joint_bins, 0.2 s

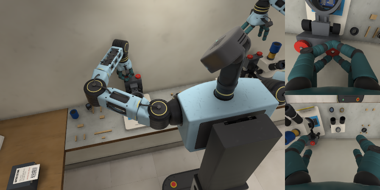R joints 147 62 -110 101 123 -115 -48, 381 -304 1291, 0 0 -100, 0 100 0, 101, tips 18 -59 131, 19 59 131, -19 59 131, -19 -59 131. L joints 100 61 -94 93 94 -92 -52, 510 325 1074, 5 0 -100, -11 99 -1, 0, tips 20 3 128, 19 -3 128, -19 -8 129, -19 9 130. Torso joints 757. Base. Camera -395 339 1875, 68 -7 -73, -19 -98 -8

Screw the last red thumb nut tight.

128 127 128 126 129 127 127 232 128 128 128 128 128 128 128 128 128 128 128 128 134 129 121 128 131 131 47 0 128 131 129 128 125 130 128 124 130 128 132 130 126 128 128 128
